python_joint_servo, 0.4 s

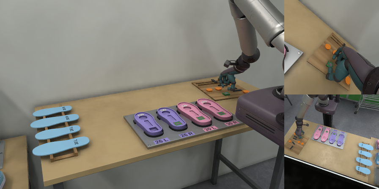R joints -9 53 -38 112 -61 -38 61, 531 -129 43, -1 0 -100, 100 0 -1, 18, tips 17 24 106, 17 70 107, 6 44 74, -10 40 66, -22 39 60. Torso joints 749. Base. Camera -457 739 555, 85 -35 -40, -38 -92 -1
arm.servo_j([-0.157, 0.925, -0.658, 1.951, -1.057, -0.663, 1.069])
arm.gripper.move(0.018)
arm.move_thumb(0.017, 0.024, 0.106)
arm.move_index(0.017, 0.070, 0.107)
arm.move_middle(0.006, 0.044, 0.074)
arm.move_ring(-0.010, 0.040, 0.066)
arm.move_little(-0.022, 0.039, 0.060)
torso.move(0.749)
base.move(0.000, 0.000, 0.000)

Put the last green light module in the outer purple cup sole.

arm.servo_j([-0.143, 1.003, -0.644, 1.914, -0.929, -0.640, 1.062])
arm.move_middle(0.006, 0.044, 0.073)
arm.move_little(-0.021, 0.039, 0.059)
